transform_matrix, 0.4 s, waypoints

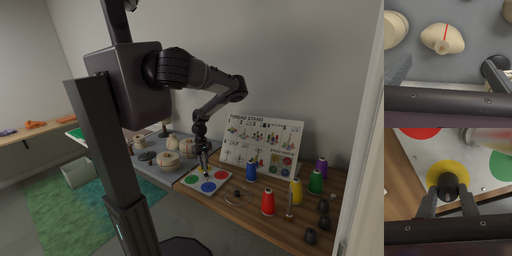R 366 -6 56, -1 0 -100, -97 24 0, 32. L 446 423 292, 0 0 -100, 0 100 0, 110. Base. Camera -304 -656 645, 64 67 -37, 68 -72 -14
right matrix: -0.243 -0.970 -0.005 0.366 -0.970 0.243 -0.004 -0.006 0.005 0.004 -1.000 0.056; gripper: 0.032
left matrix: -1.000 0.000 -0.002 0.446 0.000 1.000 0.000 0.423 0.002 0.000 -1.000 0.292; gripper: 0.110
base: 0.000 0.000 0.000

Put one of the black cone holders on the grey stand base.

right matrix: -0.243 -0.970 -0.004 0.366 -0.970 0.243 0.002 -0.008 -0.001 0.004 -1.000 0.052; gripper: 0.046
left matrix: -1.000 0.000 -0.002 0.446 0.000 1.000 -0.001 0.423 0.002 -0.001 -1.000 0.292
